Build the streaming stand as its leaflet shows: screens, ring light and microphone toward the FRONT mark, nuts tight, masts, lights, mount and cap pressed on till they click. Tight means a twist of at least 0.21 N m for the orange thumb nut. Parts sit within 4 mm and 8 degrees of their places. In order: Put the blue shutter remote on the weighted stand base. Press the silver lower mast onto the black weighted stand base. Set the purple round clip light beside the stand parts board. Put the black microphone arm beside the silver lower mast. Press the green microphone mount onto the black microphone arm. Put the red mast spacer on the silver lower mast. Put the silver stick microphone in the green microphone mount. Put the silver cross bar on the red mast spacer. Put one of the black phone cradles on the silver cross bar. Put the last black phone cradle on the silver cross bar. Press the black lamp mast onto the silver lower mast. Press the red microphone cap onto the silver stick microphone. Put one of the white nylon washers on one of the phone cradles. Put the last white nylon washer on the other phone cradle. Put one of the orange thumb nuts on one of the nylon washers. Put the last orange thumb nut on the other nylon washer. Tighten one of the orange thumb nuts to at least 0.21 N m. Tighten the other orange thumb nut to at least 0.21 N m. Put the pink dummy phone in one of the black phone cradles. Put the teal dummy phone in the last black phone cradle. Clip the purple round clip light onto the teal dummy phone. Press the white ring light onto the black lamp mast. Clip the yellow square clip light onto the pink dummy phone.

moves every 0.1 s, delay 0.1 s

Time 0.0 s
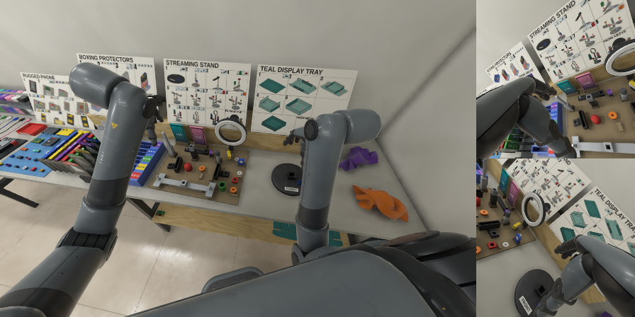C549 R549600340499600500477500597096t517487622i529606624m506607625r482607621e549622266 L433584354500600500523500403096t517513622i529394623m506393625r482393621e415600271 E486550

hold
R500497500 L500497500
R500490500e500491501 L500490500e500491501
R500482500e500482500 L500482500e500482500
R500477499e500478501 L500477499e500478500
R500477499e500479502 L500477499e500478501
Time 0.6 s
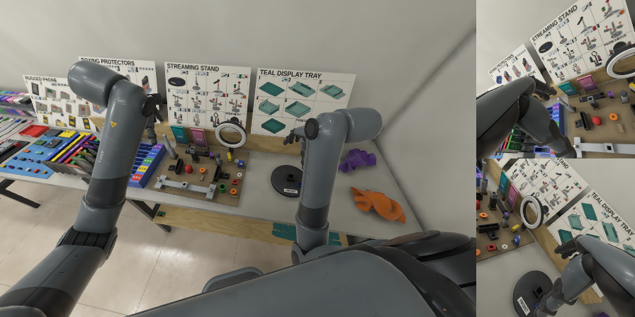C549 R549599340500600500477500597096t517487622i529606624m506607625r482607621e549623266 L433583354500600500523500403096t517513622i529394623m506393625r482393621e415601271 E486550

R500480500e500480499 L500480500e500480500
R500488501e500484494 L500488500e500485497
R500496500 L500496500
hold
hold
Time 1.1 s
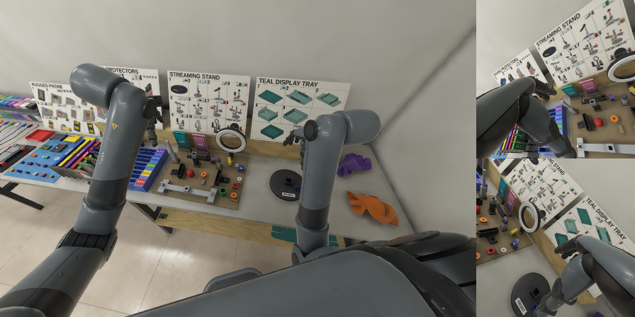C549 R549600340499600500477500597096t517487622i529606623m506607625r482607621e549622266 L433584354500600500523500403096t517513622i529394623m506393625r482393621e415600271 E486550

hold
hold
B500500498
B500500488
B500500472
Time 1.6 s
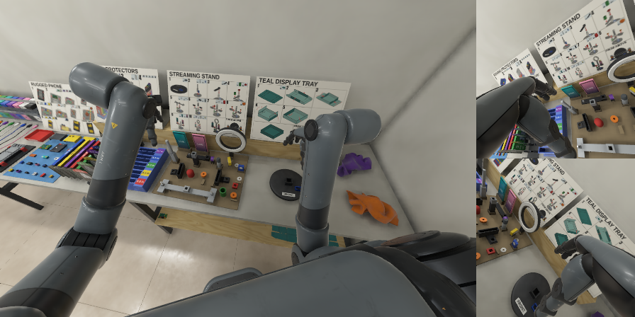C549 R549600340500600500477500597096t517487622i529606623m506607625r482607621e549622266 L433584354500600500523500403096t517513622i529394623m506393625r482393621e415600271 E486550

R502500500 L502500501 B500500455
B500500443
B500500435
L502499500 B500500432
B500500432
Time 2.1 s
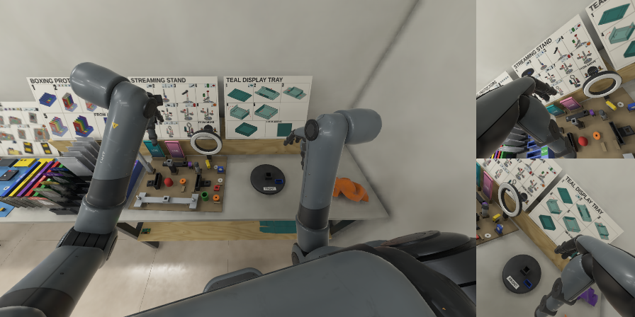C549 R549600340500600500477500597096t517487622i529606623m506607625r482607621e547622267 L433584354500600500523500403096t517513622i529394623m506393625r482393621e414600268 E486550

B500500437
R500500499 B500500446
B500500458
L499500499 B500500472
R498499500 L498500499 B500500488
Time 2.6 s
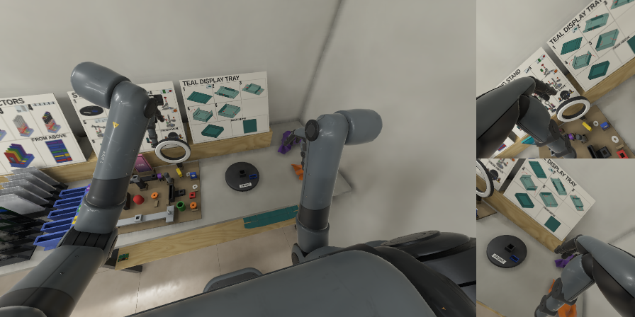C549 R549600340499600500477500597096t517487622i529606623m506607625r482607621e548622266 L433584354500600500523500403096t517513622i529394623m506393625r482393621e414600270 E486550

R497499500 L497500498
L497500499
hold
hold
hold
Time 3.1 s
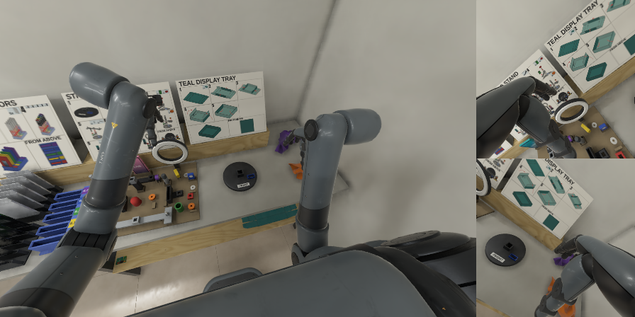C549 R549600340500600500477500597096t517487622i529606623m506607625r482607621e549622266 L433584354500600500523500403096t517513622i529394623m506393625r482393621e415600271 E486550

hold
hold
E501500
E516500
E541500
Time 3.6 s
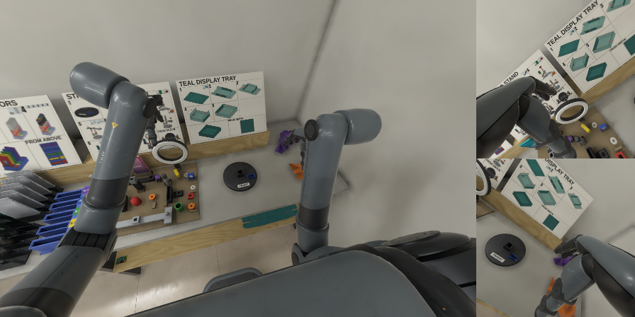C549 R550600340500600500477500597096t517487622i529606623m506607625r482607621e549622265 L433584354500600500523500403096t517513622i529394623m506393625r482393621e415600271 E487550

E565500
E572500
E557500
hold
hold
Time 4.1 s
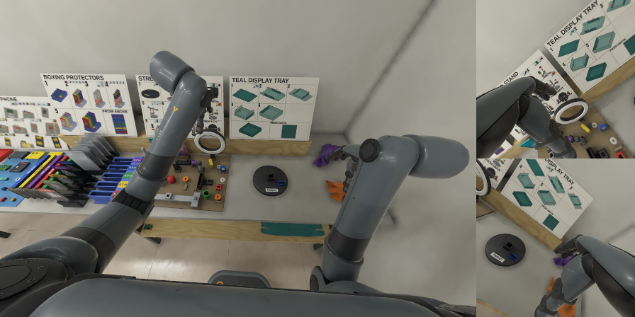C549 R580600320500600500507500600096t517487622i529606623m506607625r482607621e557622249 L473584369500600500492500400096t517513622i529394623m506393625r482393621e431600295 E504550

hold
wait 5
Lr501511502
Lr504542495
Lr505563468
Lr504552450
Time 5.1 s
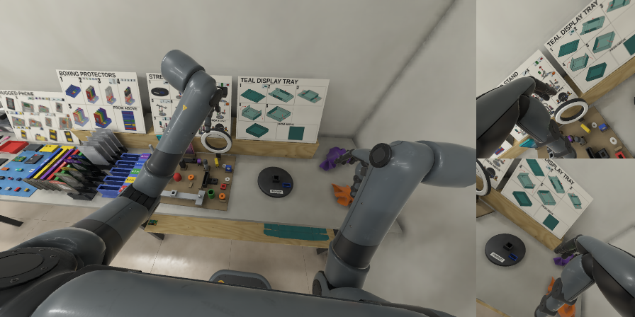C549 R582600317500600500510500599096t517487622i529606623m506607625r482607621e557622247 L477584370500600500489500401096t517513622i529394623m506393625r483409623e433600297 E506550

Lr501524456
Lr500505478
Lr500501493
Lm500501500r500499495
R503502500t500506502i499494501m500494500r501494500 L500504500t500494502i499506501m500506500r500499496
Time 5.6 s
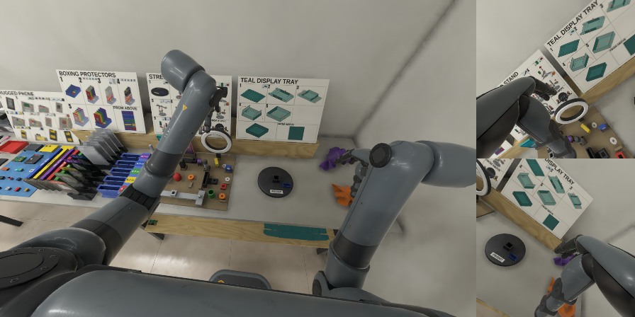C549 R582600317500600500510500599096t517487622i529606623m506607625r482607621e557622247 L477584370500600500489500401096t517513622i529394623m506393625r487461571e433600297 E506550

R507506500502499501500t500511502i499489501m500488500r501488500e494501497 L501511501500500499500t500489502i499511501m500512500
R513512501504497502500t500512501i499489501m500488500r501488500e498502488 L503521502500500497500t500488502i499511501m500512500
R519518501505496502500t500511500i499488500m500488500r501489500e511503476 L505531502500500496500t500488500i499512500m500512500
R527524500508494504500t500510500i499488500m500488500r501488500e519504464 L507542502500501496500t500491499i499512500m500512500
R533531498511491507500t500511500i499489500m500488500r501488500e521502455 L509553503499501495500t500491499i499511500m500512500
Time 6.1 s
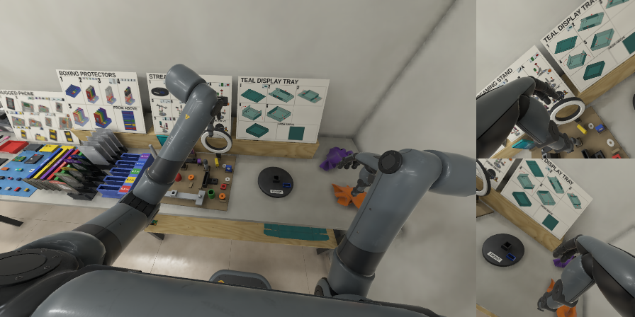C549 R588605318497600505506495600077t517500624i528593625m506594625r483593621e559623242 L479593370504600500489501401076t517500624i528407625m506407625r487460567e433605292 E506550

R534535496514488510500t500513500i499489500m500488500r501488500e522498452 L509559504499500493500t500489500i499511500m500512500
R533535495517486513500t500511500i499488500m500488500r501488500e523494454 L509561505500500493500t500487500i499512500m500512500
R528531493518487514500t500510500i500495500m500495500r500495500e523492462 L509561505500500493500t500488500i499511500m500511500
R522525493516488513500t500502500i500495500m500495500r500495500e520492474 L508559504500500493500t500491500i499505500m500505500
R516519494512490511500t500502500e514495491 L507555504500501494500t500498500i500503500m500502500
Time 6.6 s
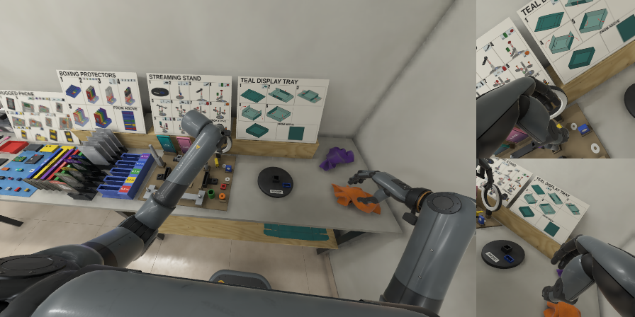C549 R603623317474593527487469594042t517517624i526575625m506576625r485576621e571622219 L484625373515599498488500401040t517483624i526426625m506426625r487460567e431614278 E506550

R512515496509492510500t500502500m500499500 L506548504500501495500t501486497i499509498m500508497r500500498
R508512497507494508500t501513498i499492499m500496499 L506540503500500495500t500498500i500501500m500501500r500500499
R505508498505496505500t500503500i500499500m500499500 L505533502500500496500t500491499i500504499m500505499
R503504498502497503500t500499500i500502500 L503524502500500497500t499505501i500496500m500497501r500500501
L502515501m500498501
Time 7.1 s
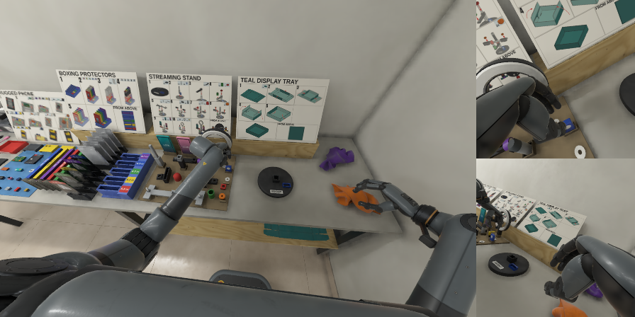C549 R609630315455581536481451585029t518525623i526569624m506572624r485573621e576620218 L488649375524597497487500401026t517474623i525432624m506431624r487460566e433618271 E506550

R500500500500500500500i500502500 L501508501i500497501
hold
L500500500
hold
Li500501500m500501500
L500506500t500495501i499506500m500505500
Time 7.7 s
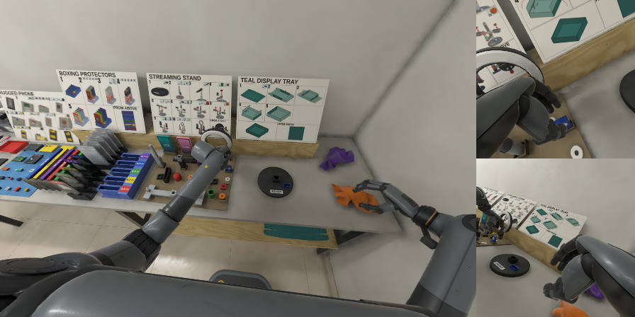C549 R609630315453581536480451585036t517520624i526573625m506573625r485573621e576620218 L488654375525597497487500401032t517477623i526429625m506429625r487460566e434618271 E506550

L500515501500500499500
L500518501t500495500i499506500m500506500
L500516500t500494500i499506500m500506500
L499511499t500494500i499506500m500506500
Lt500495500i499506500m500506500
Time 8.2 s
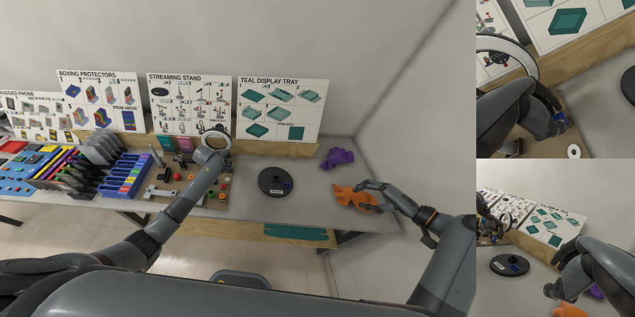C549 R609630315453581536480451585036t517520624i526573625m506573625r485573621e576620218 L489661376526596497487500401019t517472624i525437625m506436625r487460566e435618270 E506550

L500500500t500494500i499507500m500506500
Lt500494500i499507500m500506500
Lt501490497i500505498m500504498
Lt503476490i499511494m500510494r500500498
Lt505463481i499518491m500516490r500500497
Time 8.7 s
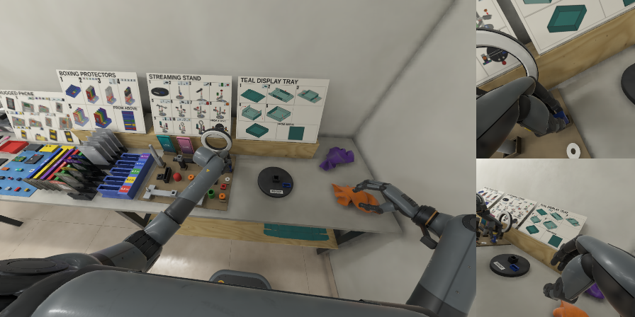C549 R609630315453581536480451585036t517520624i526573625m506573625r485573621e576620218 L489662376526596497487501401008t516468625i524443626m506442626r487460566e435618270 E506550

Lt506462480i498520490m500518489
Li498522490m500519489r500500497
Lr500500497
hold
L500495500r500500497
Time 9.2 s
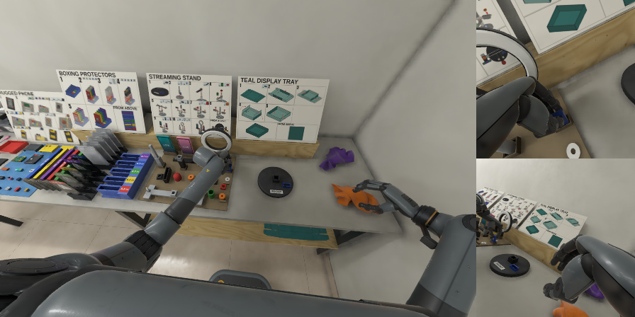C549 R609630315453581536480451585036t517520624i526573625m506573625r485573621e576620218 L489662376526596497487501401005t516464623i524443625m506442625r487460562e435618270 E506550

L500488500
L506481497
L516476494r500499498
L532478490e504498506
L548485485500499500500e507497509
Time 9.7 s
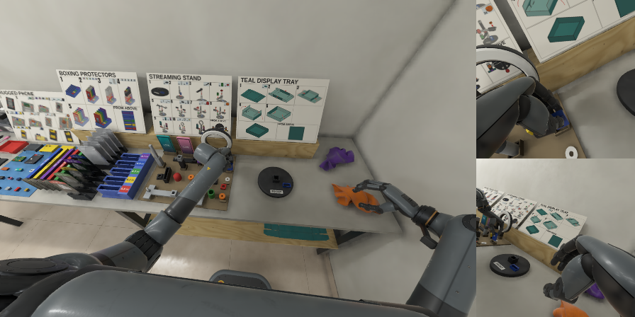C549 R609630315453581536480451585036t517520624i526573625m506573625r485573621e577620218 L492654374526596497487501401005t516464623i524442625m506442625r487459559e436618270 E506550

L556492482r500499499e510497511
L560495481e509493518
L561496480e511490523
L560497480499499500500e514487526
L559498480e516483530
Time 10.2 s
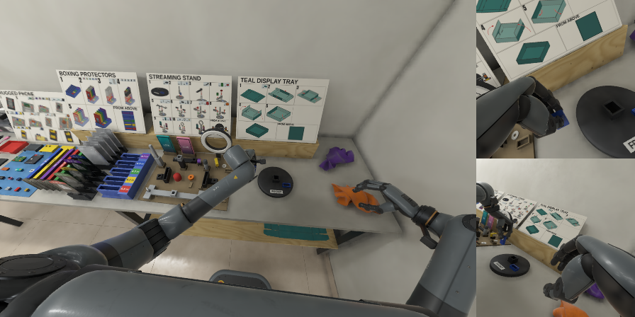C549 R609630315453581536480451585036t517520624i526573625m506573625r485573621e576620218 L522649364526597498489501401005t516464623i524442625m506442625r487458557e441615278 E506550

L558497481e519478532
L552498483e525482524
L545500485500499499500e531489510
L537504487e530495501
L529507490
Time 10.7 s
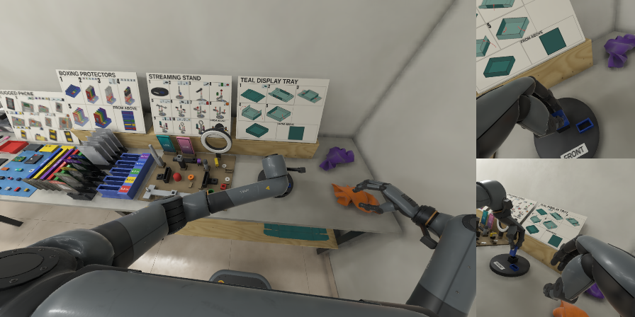C549 R609630315453581536480451585036t517520624i526573625m506573625r485573621e576620218 L552649354526597498491500400005t516464623i524442625m506442625r487458557e454606291 E506550

L517510494
L506511497
L501509499
hold
hold
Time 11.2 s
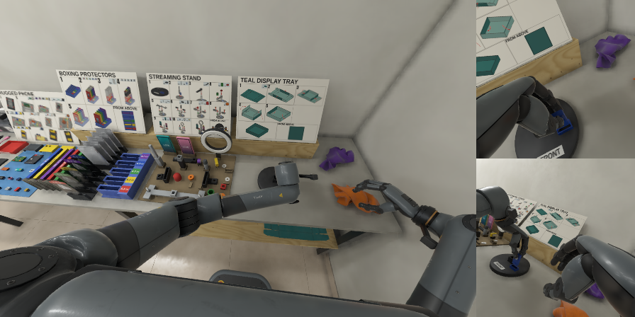C549 R609630315453581536480451585036t517520624i526573625m506573625r485573621e576620218 L560654351526596498491501400005t516464623i524442625m506442625r487458557e462606290 E506550

L499500500
L498503501500499499500
L498505502
L499505501501499500500
L500504500
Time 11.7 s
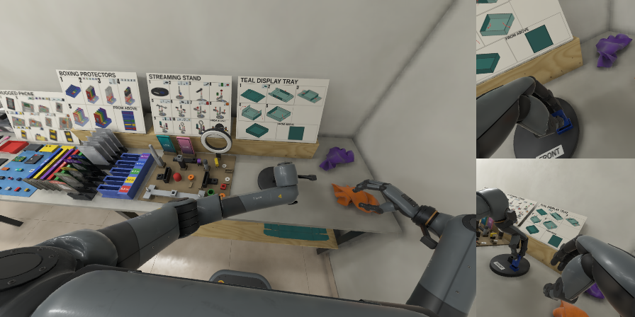C549 R609630315453581536480451585036t517520624i526573625m506573625r485573621e576620218 L560655352527596498491501400005t516464623i524442625m506442625r487458557e462606289 E506550

L500504500
L500505500
L500506500
L500506500
L500505499
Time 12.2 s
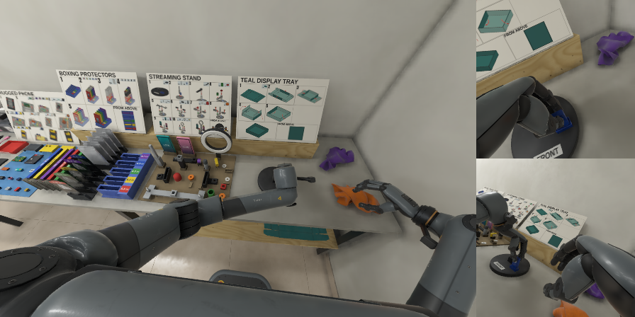C549 R609630315453581536480451585036t517520624i526573625m506573625r485573621e576620218 L560658352527596499492501400005t516464623i524442625m506442625r487458557e462607289 E506550

R500500500 L499505499
hold
hold
Lt505472488i499518493m500515493r500499499
L500500500t501490497i499506498m500505498r500499500
Lt500501500i500499500m500499500r500501500
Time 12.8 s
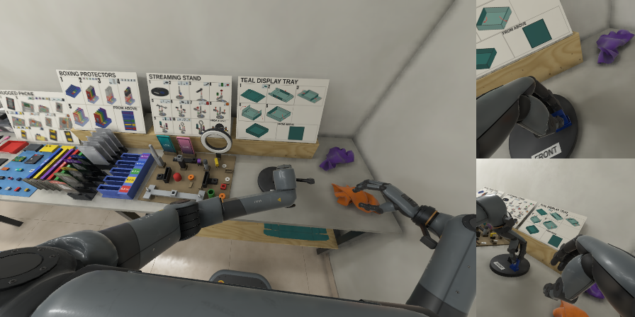C549 R609630315453581536480451585036t517520624i526573625m506573625r485573621e576620218 L560659352527596499492502400006t516464623i524442625m506442625r486457557e463607288 E506550

L500499500t500501500i500499500r500501501
Lt500501500i500498500m500498500
L500497500t500501500i500498500m500498500
L500492500t500505499i501494499m500495499r500500501
L498485501t500511499i501490499m500490499r500501505
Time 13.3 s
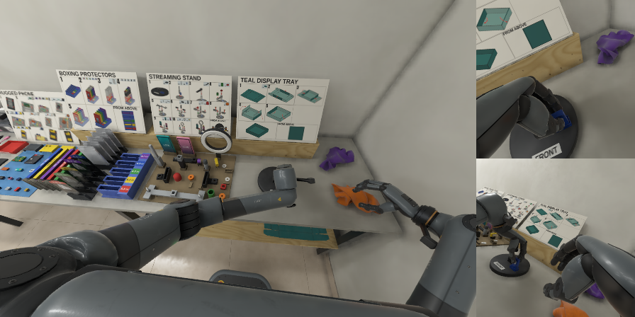C549 R609630315453581536480451585036t517520624i526573625m506573625r485573621e576620218 L560658352527596499492501400012t516467624i525439625m506439625r487458558e462607288 E506550

L491477502t500514500i501486500m500486500r500501505e487498506
L481473504i501489500r500501506
L465475507500500499500r500501505
L451481509
L442486511500501499500t501501500r500500502e450502498
